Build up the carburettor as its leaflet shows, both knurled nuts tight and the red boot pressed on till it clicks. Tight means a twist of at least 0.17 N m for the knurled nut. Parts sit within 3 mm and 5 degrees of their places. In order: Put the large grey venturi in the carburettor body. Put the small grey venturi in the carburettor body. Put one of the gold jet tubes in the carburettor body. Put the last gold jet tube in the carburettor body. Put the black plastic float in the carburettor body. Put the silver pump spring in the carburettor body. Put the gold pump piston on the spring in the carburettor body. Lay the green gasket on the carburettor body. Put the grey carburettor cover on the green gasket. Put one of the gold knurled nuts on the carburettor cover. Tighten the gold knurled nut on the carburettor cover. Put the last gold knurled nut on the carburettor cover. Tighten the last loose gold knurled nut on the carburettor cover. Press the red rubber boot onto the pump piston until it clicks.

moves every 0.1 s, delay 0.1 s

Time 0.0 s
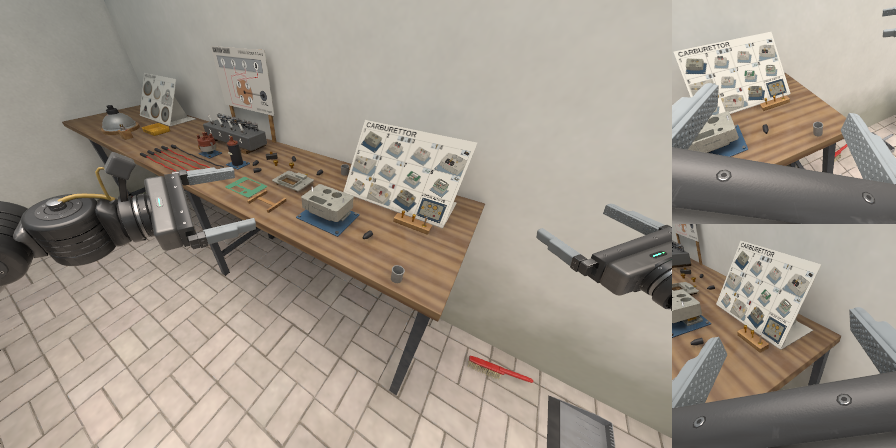C539 R606568341485510598593468517110e651595231 L461558345586509551546532417110e356584284

hold
R500497500 L500497500
R500490500e500490500 L500490500e500491500
R500482500e499483500 L500482500e500482499
R500478499e498479499 L500478500e500477499
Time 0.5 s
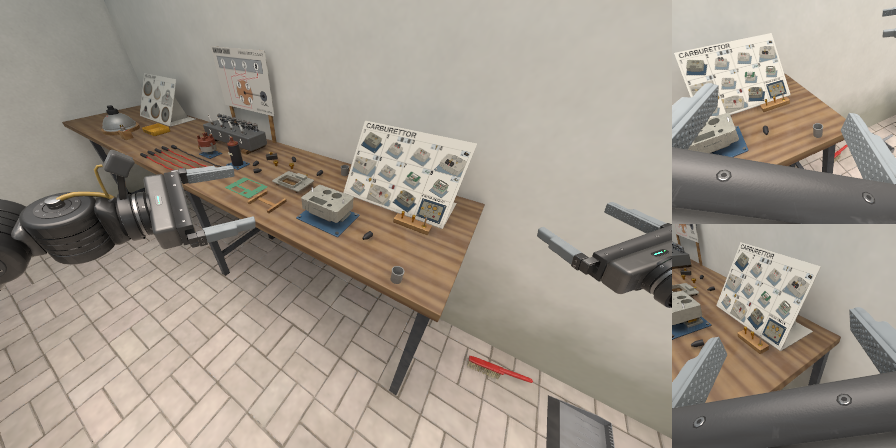C539 R606567341485510598593468517110e651595231 L461557345586509551546532417110e356585284

R500481499e499481499 L500481499e500480499
R500487500e500487500 L500487500e500486499
Le500494500
hold
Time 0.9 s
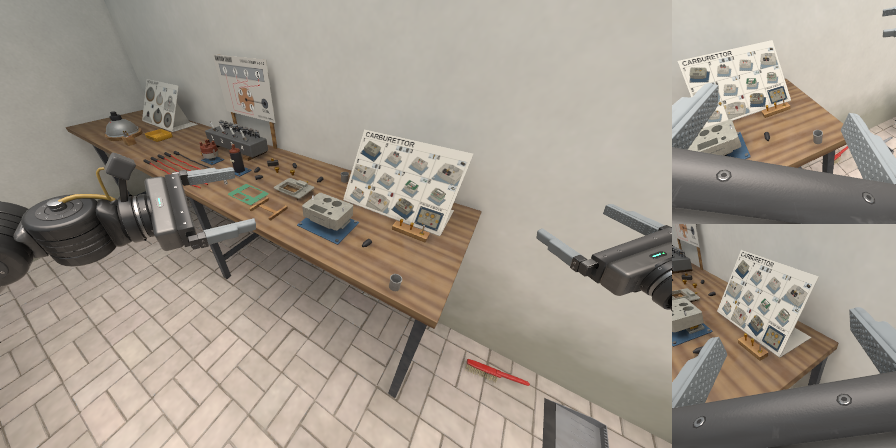C539 R606568341485510598593468518110e651595232 L461558346586509551546532417110e356585284

L500500500
hold
hold
B501500502
B503500509
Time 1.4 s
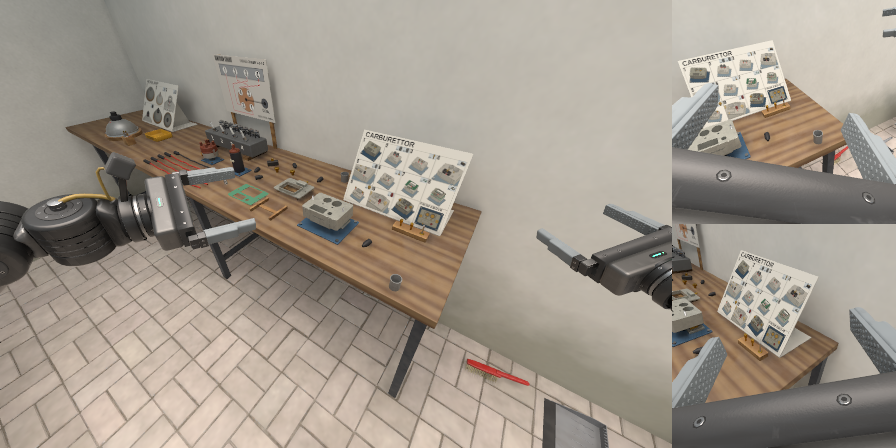C539 R606568341485510598593468518110e651595231 L461558346586509551546532417110e356584284

B506500521
R499500501 L499500501 B509500534
R498500502 L498501501 B512501544
B515501554
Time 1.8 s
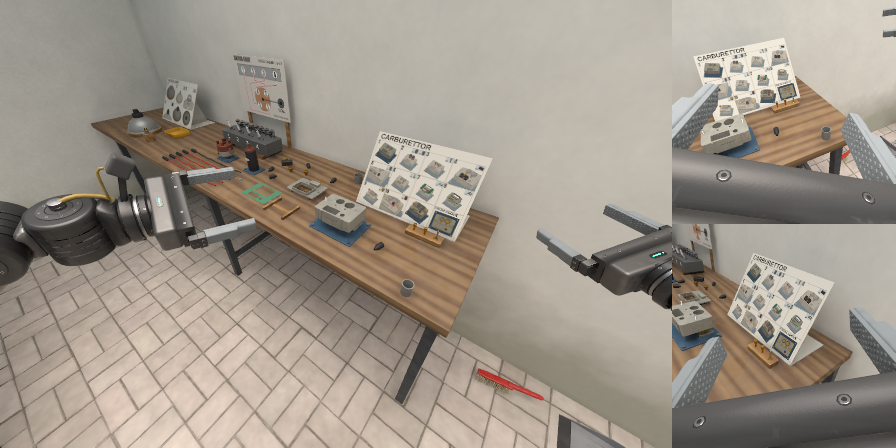C539 R606568341485510598593468518110e651595229 L461558346585509551546533417110e357584285

R498500501 L498500500 B518501562
R499500501 B520501569
R499500501 B521501574
B522502579
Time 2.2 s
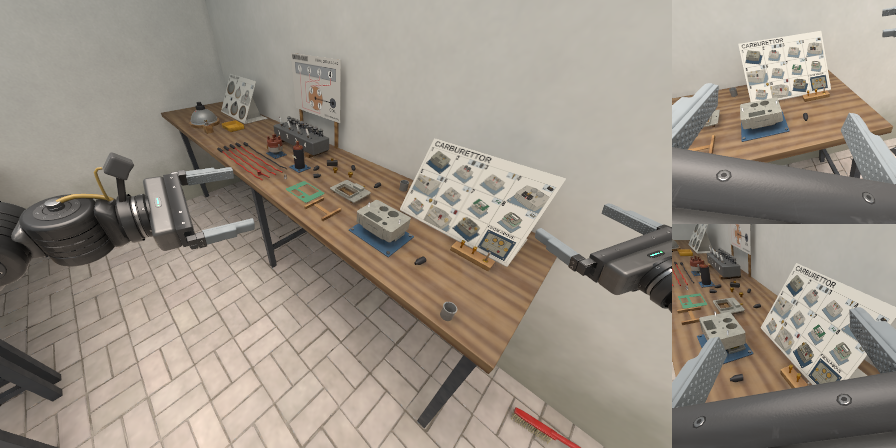C539 R605568341485510598593468518110e651595227 L461558345585509551546532417110e357584286

B523502582
B523502580
B522502578
B521502576
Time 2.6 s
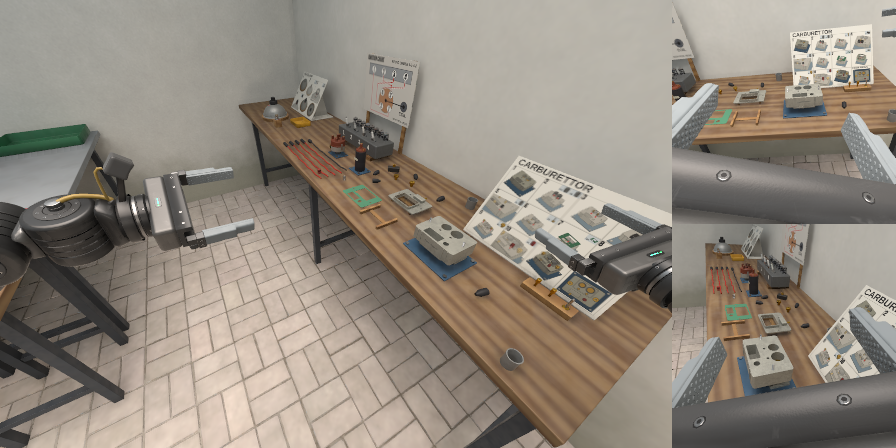C539 R605568341485510598593468518110e651595226 L461558345586509551546532417110e357584286

B520502571
B518501562
B516501554
B513501546
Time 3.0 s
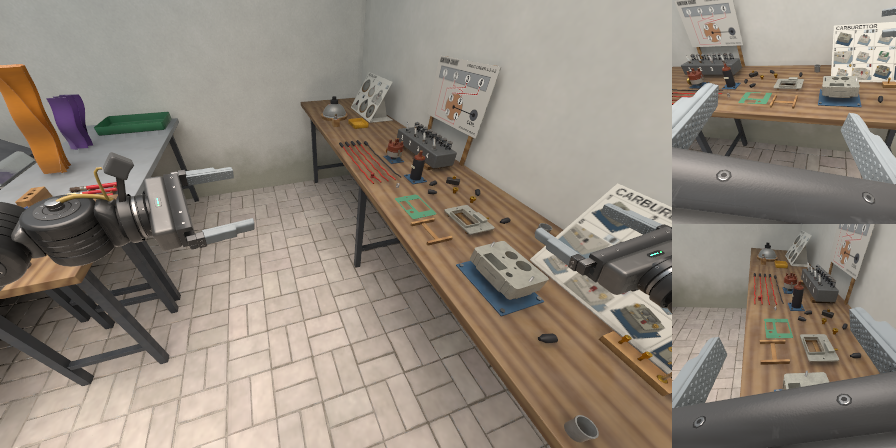C539 R605568341485510598593468518110e651595228 L461558345586509551546532417110e357584285

B510501536
R501499498 L501500499 B507501524
B504500512
R502500498 L502499499 B503500503
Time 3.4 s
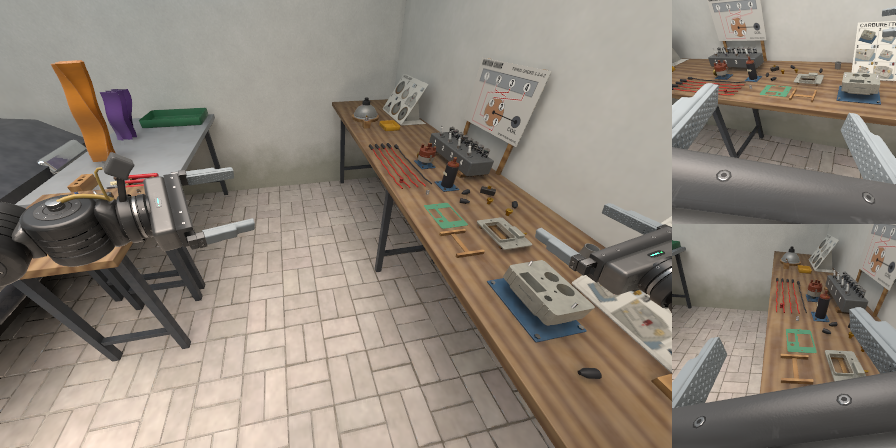C539 R605568341485510598593468517110e651595231 L461558345586509551546532417110e356584283

L502499499 B508500500
B517500500
B526500500
B534500498
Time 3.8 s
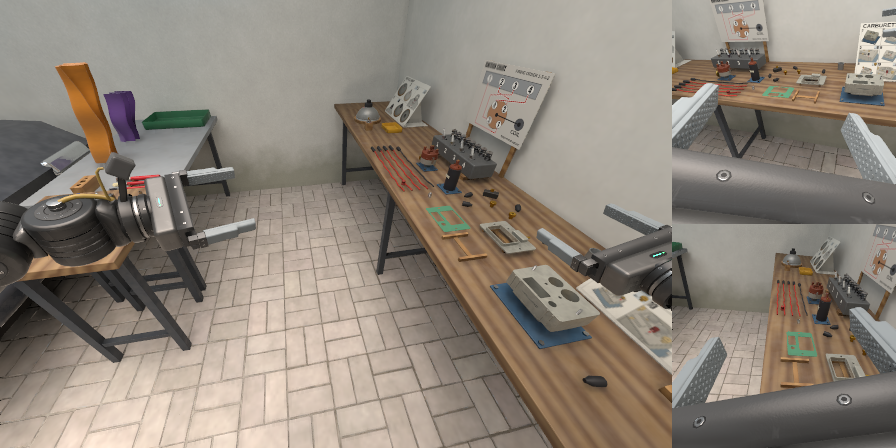C539 R606568341485509598593468517110e651595231 L461558346586509551546533417110e356584284

B542500498
B549500498
B555500499
B561500499
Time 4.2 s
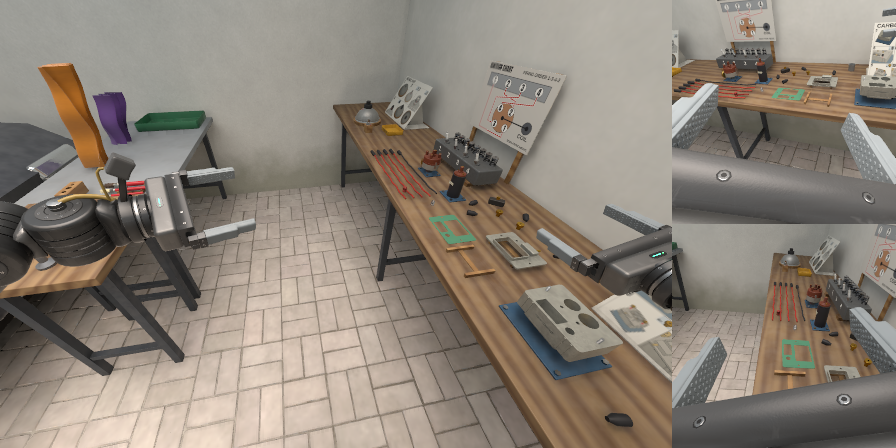C539 R606568341485510598593468517110e651595229 L461558345586509551546533417110e355584281

B565500500
B568500500
B572500500
B573500500
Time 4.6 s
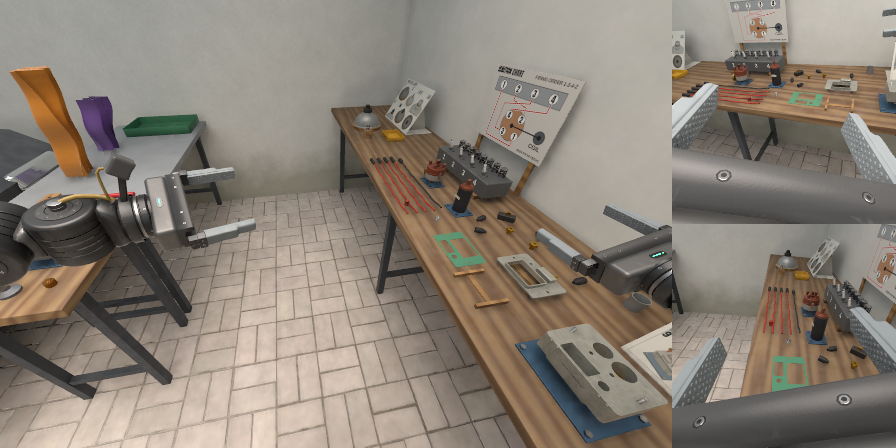C539 R606568341485510598593468518110e651595228 L461558345586509551546532417110e355584280

B574500500
B573500500
B572500500
B569500501
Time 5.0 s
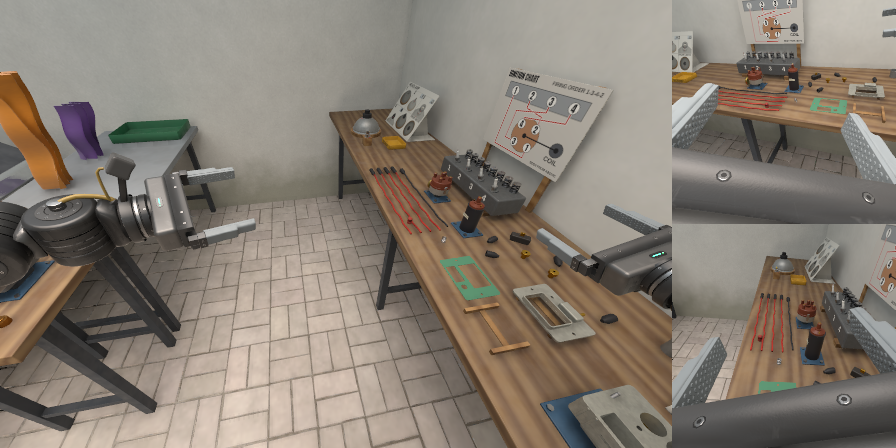C539 R606568341485510598593468518110e651595228 L461558345586509551546532417110e355584280

B566500501
B562500500
B557500500
B550500500
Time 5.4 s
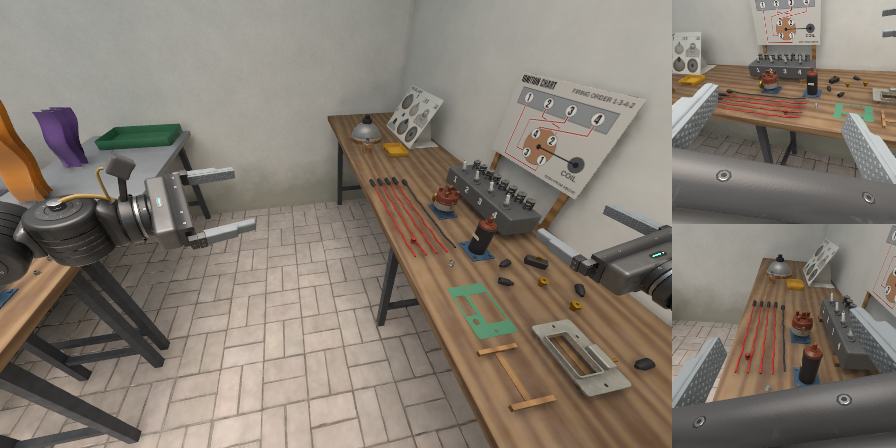C539 R606568341485510598593468518110e651595228 L461558345586509551546532417110e355584280

B544500500
B537500500
B528500500
B520500500
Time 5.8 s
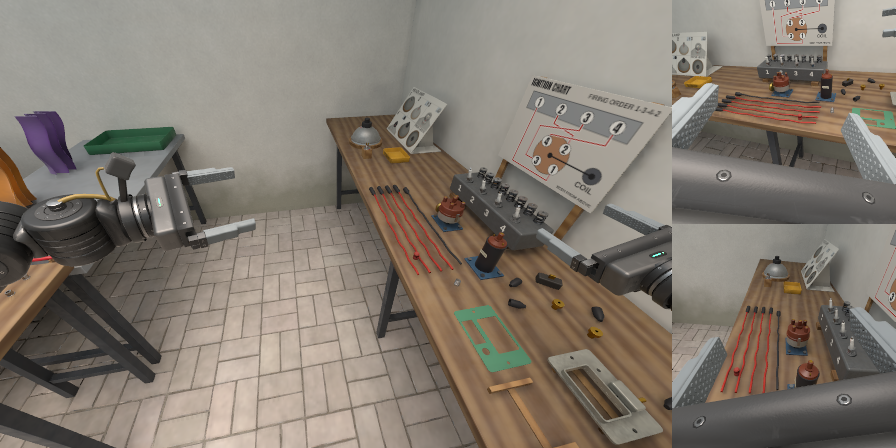C539 R606568341485510598593468518110e651595229 L461558345586509551546532417110e356584281

B512500500
hold
B500500496
B499500489
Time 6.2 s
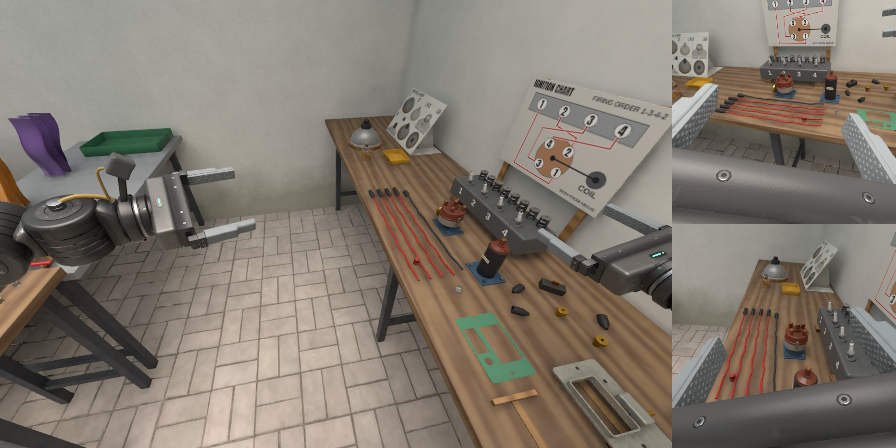C539 R606568341485510598593468518110e651595231 L461558345586509551546532417110e356584283

B500500480
B500500473
L502500502 B500500466
R501500499 B500500459
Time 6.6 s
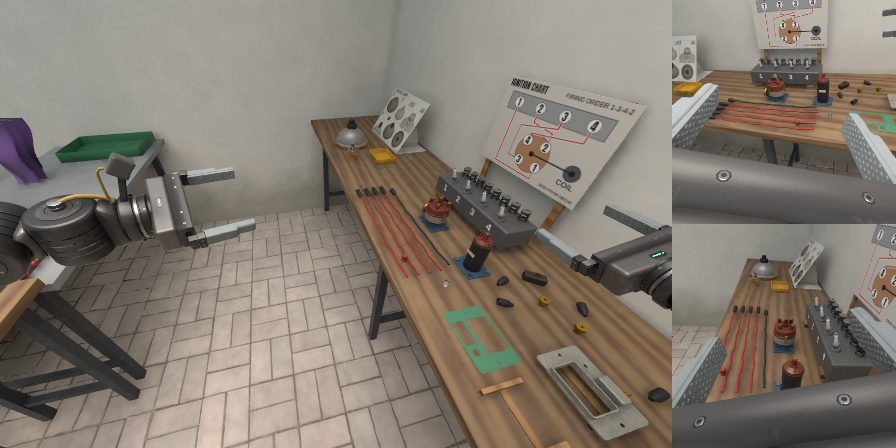C539 R606568341485510598593468518110e651595233 L461558345586509551546532417110e355584281

B500500452
B500500445
R501500499 B500500441
B500500436
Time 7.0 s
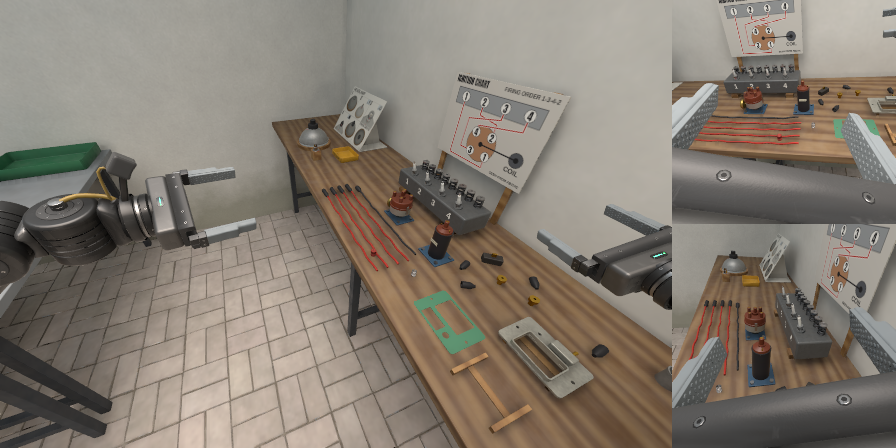C539 R606568341485510598593468518110e651595234 L462558346586509551546532417110e355584281

L501500500 B500500430
B500500425
R501499499 B500500422
B500500419
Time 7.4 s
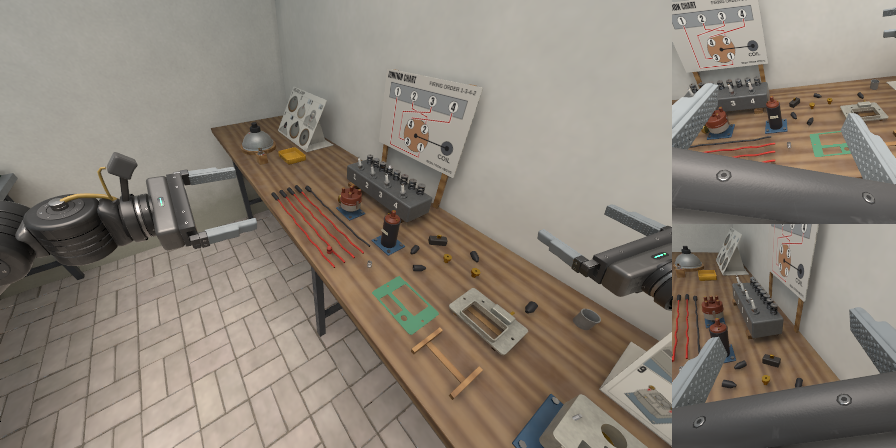C539 R606568340485510598593468518110e651595235 L462558346586509551546532417110e355584280

L500500500 B500500416
B500500414
B500500413
B500500413
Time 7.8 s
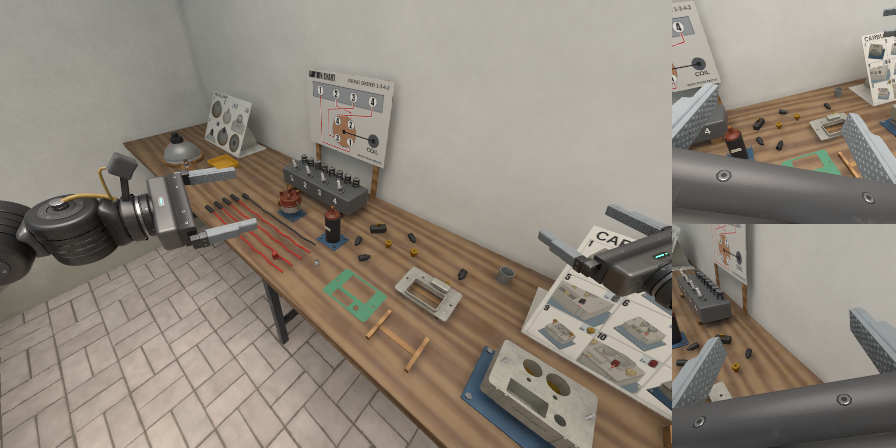C539 R606568340485510598593468518110e651595236 L462558346586509551546532417110e354584279

B500500413
B500500413
B500500415
B500500417
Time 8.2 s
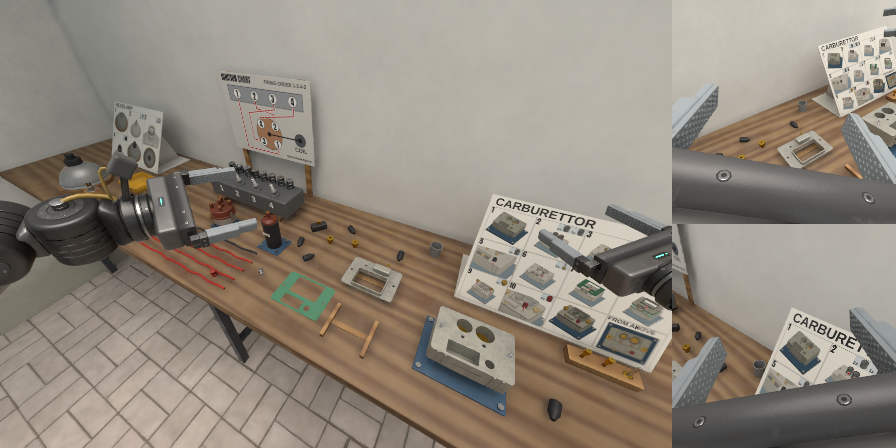C539 R606568340485510598593468518110e651595235 L462558346586509551546532417110e354584280

B500500420
R500500500 B500500423
B500500426
B500500431
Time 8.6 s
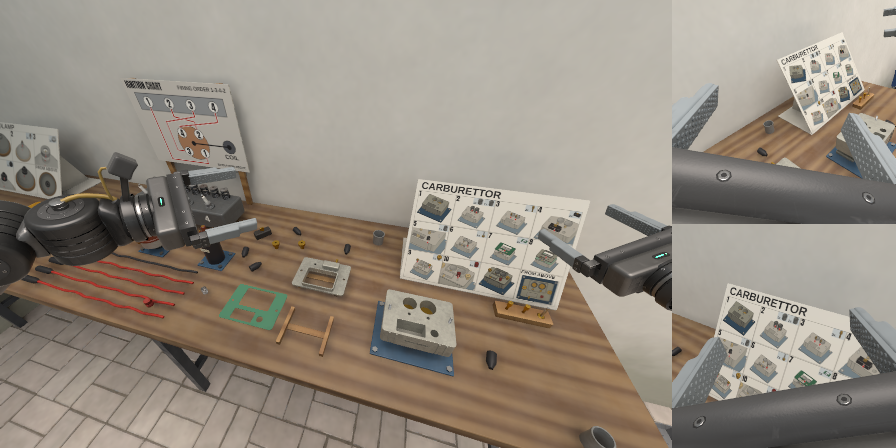C539 R606568340485510598593468518110e651595235 L462558346586509551546532417110e355584280

B500500437
B500500442
R499500500 B500500448
L499500499 B500500454
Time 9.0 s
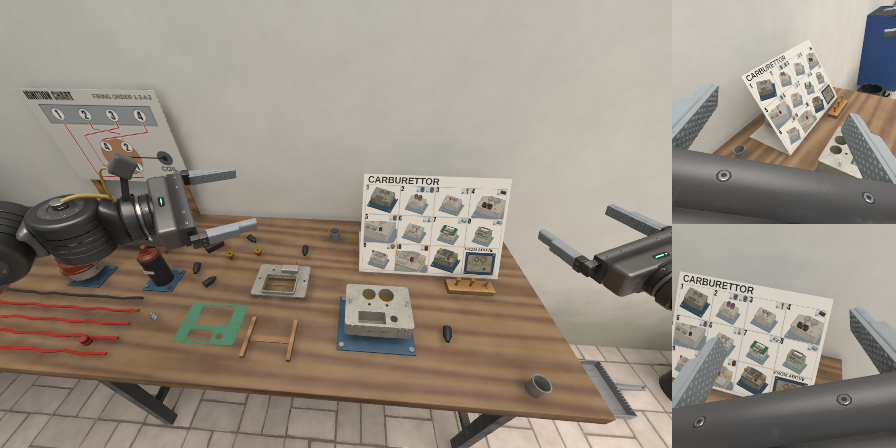C539 R606568340485510598593468518110e651595234 L462558346586509551546532417110e355584281

B500500461
R499499501 B500500468
L499500500 B500500475
L498500500 B500500482
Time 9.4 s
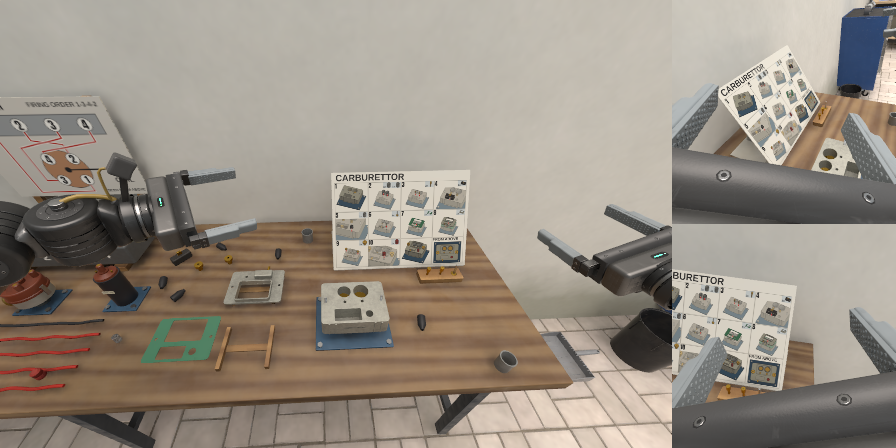C539 R606568341485510598593468518110e651595232 L462558345586509551546533417110e355584283

R499500500 B500500490
R499500500
hold
hold
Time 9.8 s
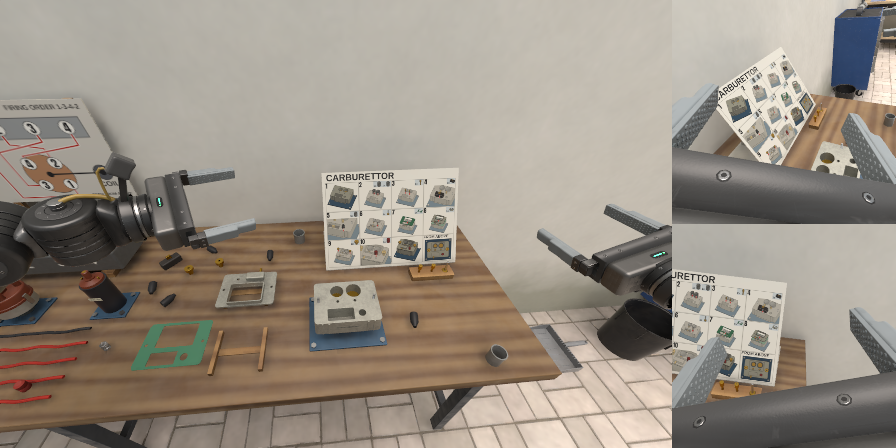C539 R606568341485510598593468518110e651595231 L461558345586509551546533417110e356584284

hold
L500500500
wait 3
R498501501500499500500
R493502502499498500500
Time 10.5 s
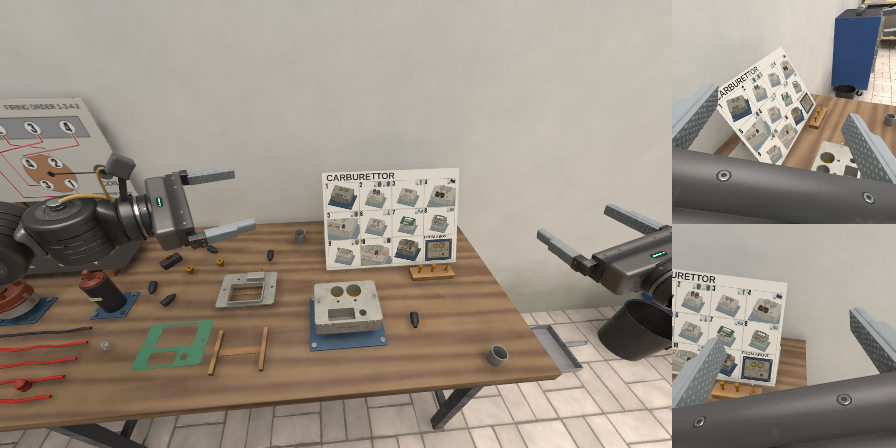C539 R606568341485510598593468518110e651595231 L461558345586509551546532417110e356584284

R488504503498496499500
R483505504497493498500
R478508504496491498500
R474509504495490498500
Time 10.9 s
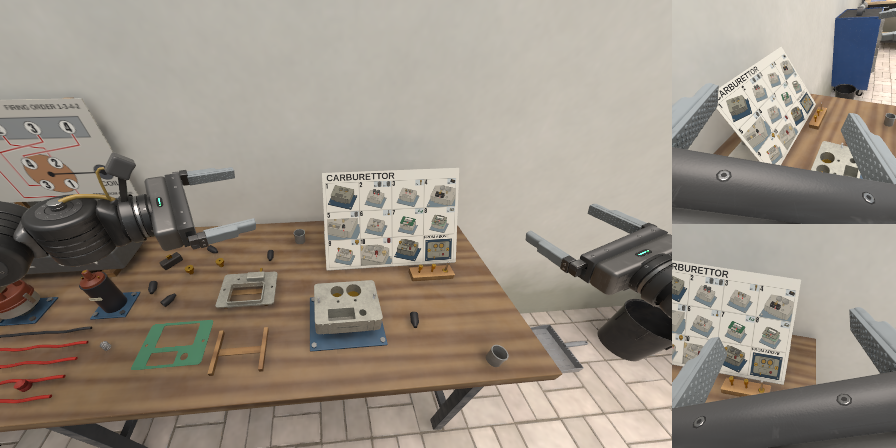C539 R600570342478513597591468525110e652594234 L461558345586509551546532417110e356584284

R471512503494489497500e504486517
R469515502493488496500e506482517
R470518499491487495500e506480517
R472521497490487494500e505478517
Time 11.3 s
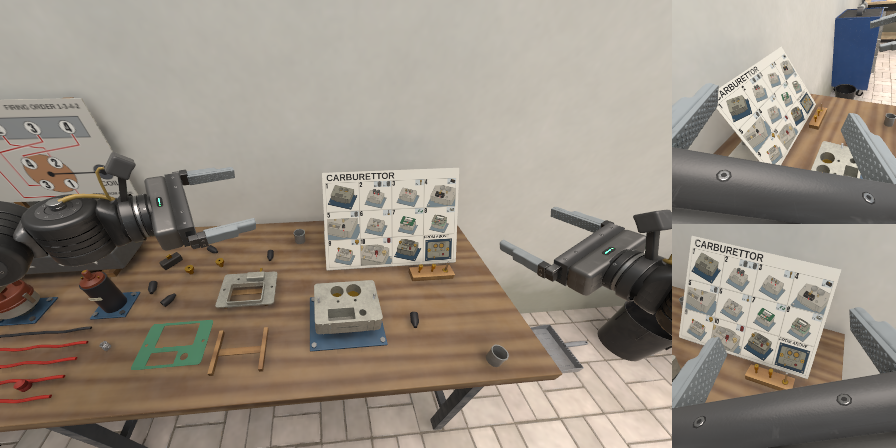C539 R588575343465523591585467541110e653589241 L461558345585509551546532417110e356584284

R475523494489487494500e505476515
R479525491488488494500e505475513
R484527488486488493500e505473513
R490528486486490492500e505472510
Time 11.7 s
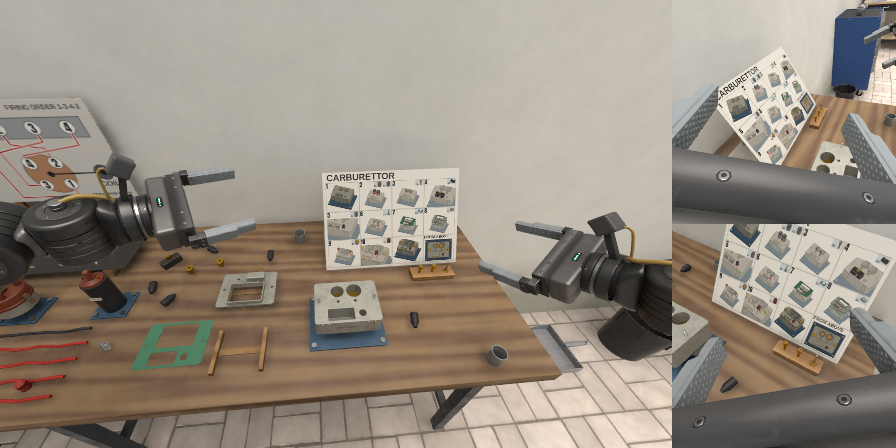C539 R579585341453540579573468560110e655580247 L461558345585509551546532417110e356584283

R497529484485491493500e504473507
R503528483485493493500e504474504
R508527481485495493500e504476501
R511524480485497494500e504476499
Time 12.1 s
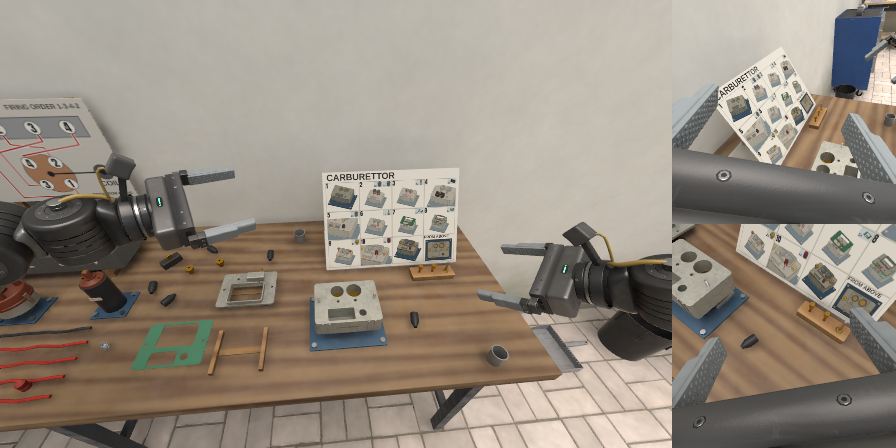C539 R578596334449559563562475574110e657569250 L461558345586509551546532417110e356584284

R514524479485498495500e503479497
R516521479485499495500e503479497
R516519479486499496500e503482494
R516516480488500497500e502487495
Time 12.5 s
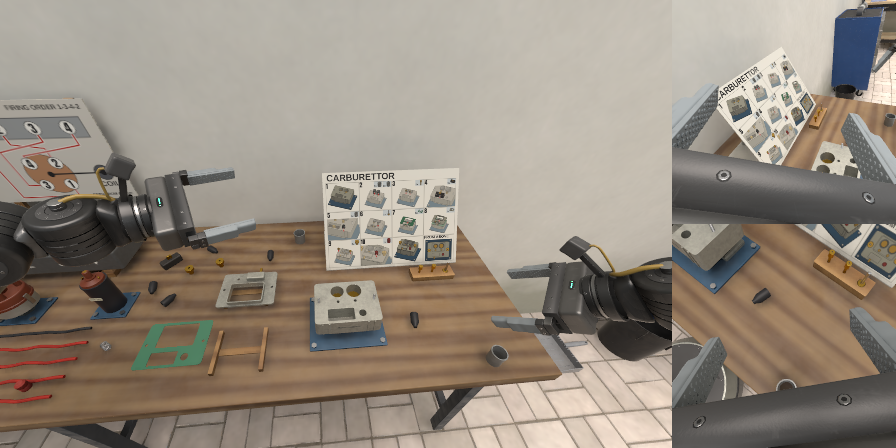C539 R584605326453574548559486579110e658560249 L461558345586509551546532417110e356584283

R515514481489501497500e502489494
R513511484491502498500e502491495
R511509486492501498500e501491495
R509507489494501499500e501493495
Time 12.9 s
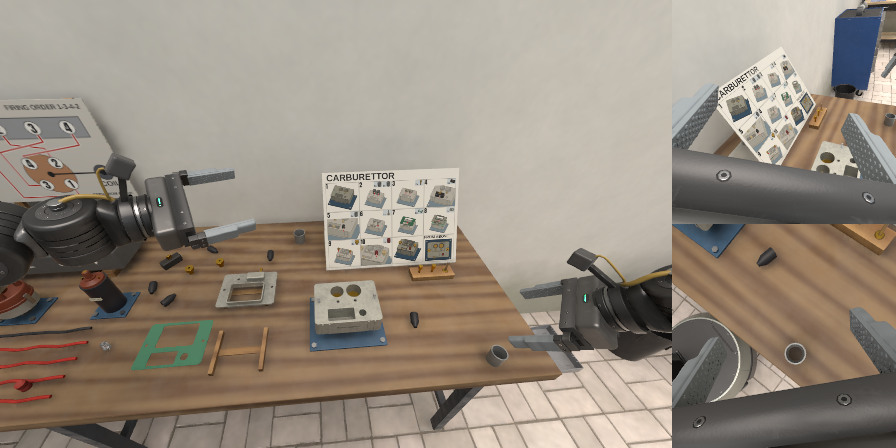C539 R589611319456581538560496580110e659556246 L461558346586509551546532417110e356584283

R506505492495501499500
R504503496
R501501498
hold
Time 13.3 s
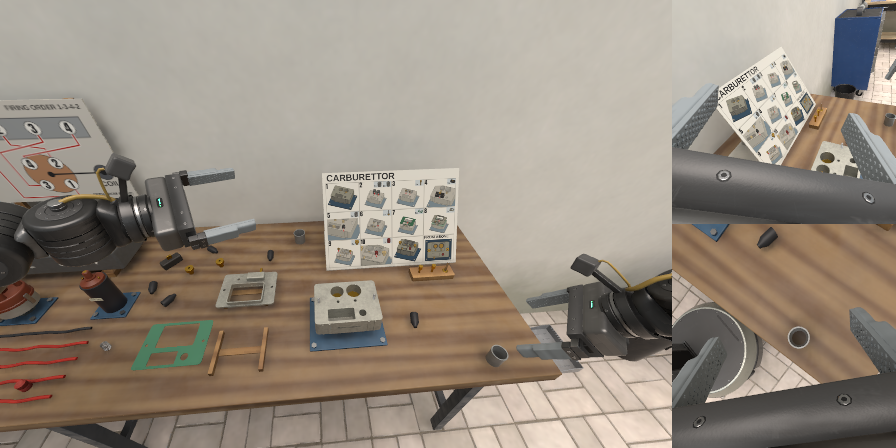C539 R592613316457584533561500579110e659554245 L461558345586509551546532417110e356584283

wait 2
R500509500500500500460 L500504507499499501460
R500520500500500500460 L501509516497498502460
R501534500500500500460 L502517529496496503460
R501542501 L502522538495495504464
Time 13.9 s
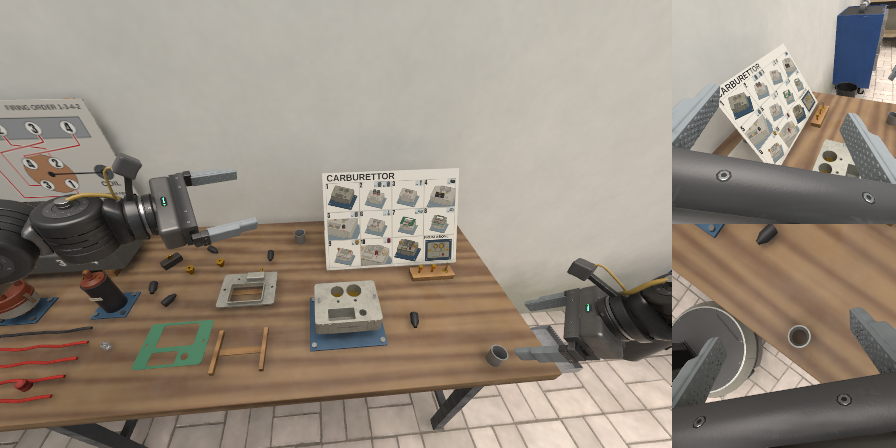C539 R592616316457584533561500579109e660555245 L461560348585511552546532417101e357585286

R501539500500500501464 L503528543494495505500
R500529500 L503530544493495505500
R500515500500500500500 L503531542493494505500
L503530539492493506500
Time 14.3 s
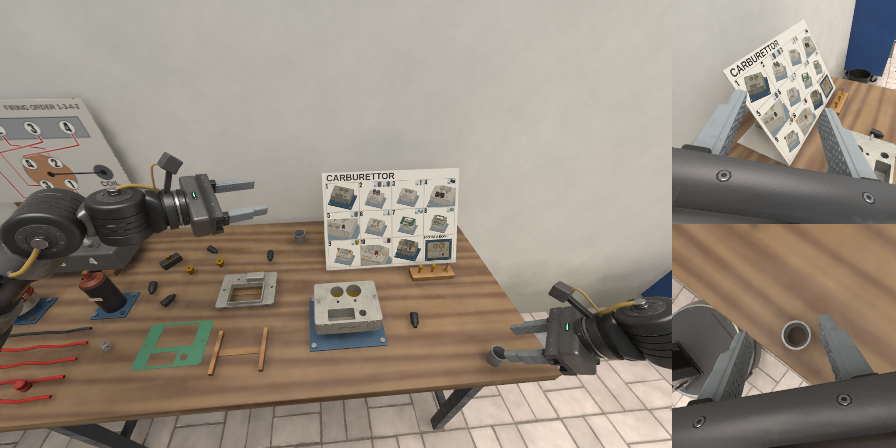C539 R592631316456584533561500579059e659560245 L463570364580520556550528418065e364589295

L504529536489491506500
L504528534487490507500
L505530535485489507500
L506532536485490507500
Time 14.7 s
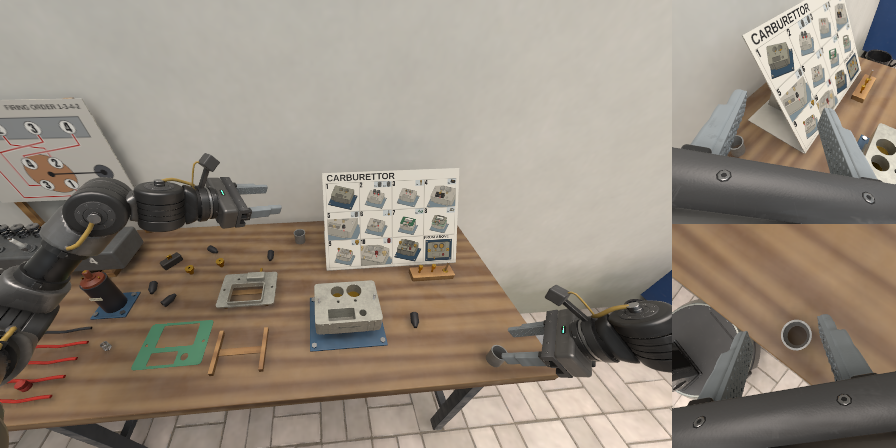C539 R592632316457584533561500579059e659561246 L464582380572535560557521420065e373590305

L506535537486490507500
L506536538487490507500
L506537538487490507500
L506536537487490506500
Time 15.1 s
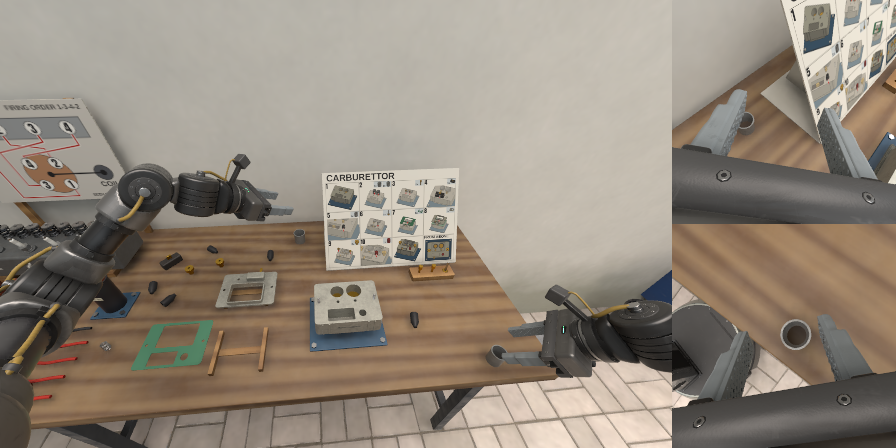C539 R592632316457584533561500579059e659561246 L467596394560553560565511425065e385588316

L506536537488490506500
L506536536488490506500
L506533532487490507500
L504531526487490507500
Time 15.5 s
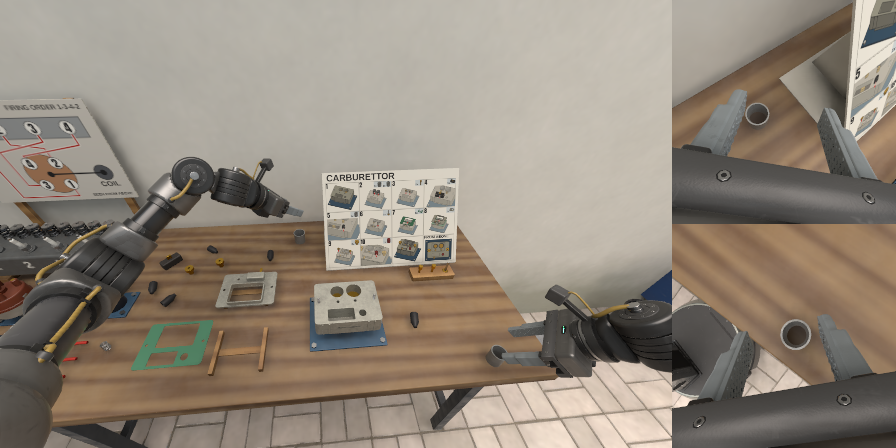C539 R592632316457584533561500579059e659561246 L469611410547568556574504433065e400584326

L504535521490493505500
R500500499 L502541518494495502500
L500537512497497501500
L499528505
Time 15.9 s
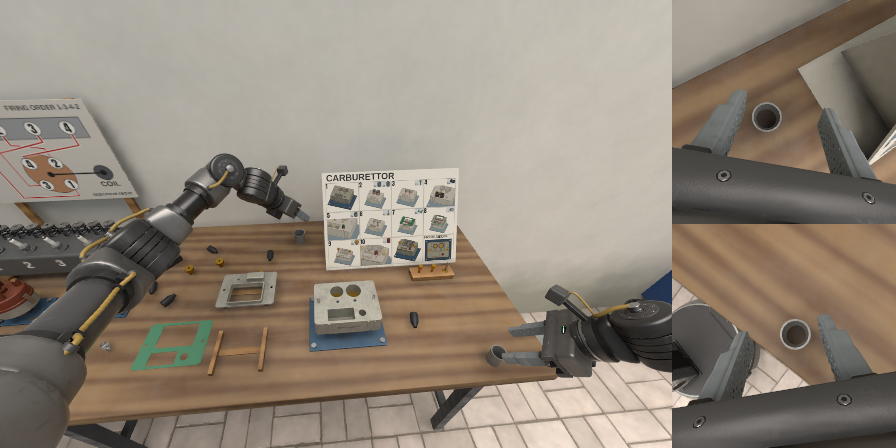C539 R592633316457584533561500579059e659561246 L471625419537578550580500440065e414581333

L500514501500499500500
hold
L500500500
hold
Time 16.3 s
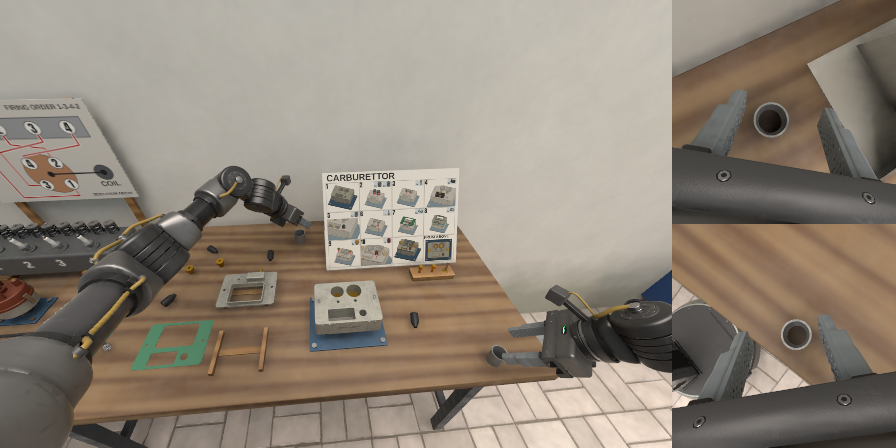C539 R592632316457584533561500579059e659561246 L471632420536579550581500441065e416583332

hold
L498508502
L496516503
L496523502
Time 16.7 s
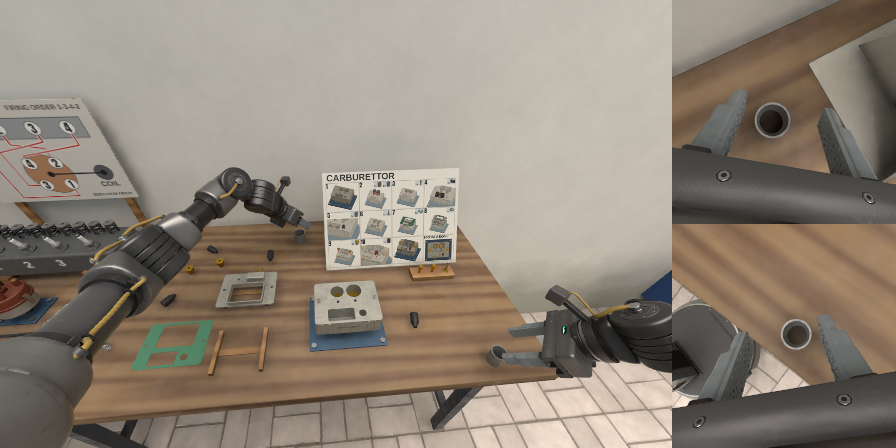C539 R592632316457584533561500579059e659561246 L471634421536579550581500441065e416583332

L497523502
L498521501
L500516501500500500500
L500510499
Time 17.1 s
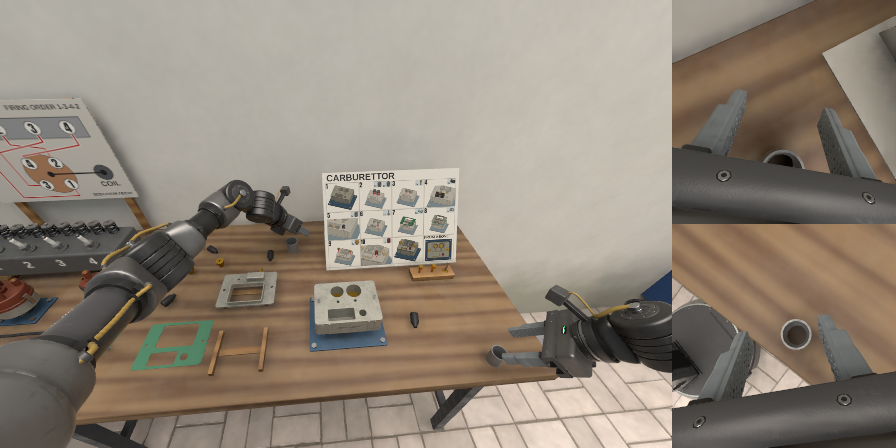C539 R592632316457584533561500579059e659561246 L470643421536579550581500441065e418587331

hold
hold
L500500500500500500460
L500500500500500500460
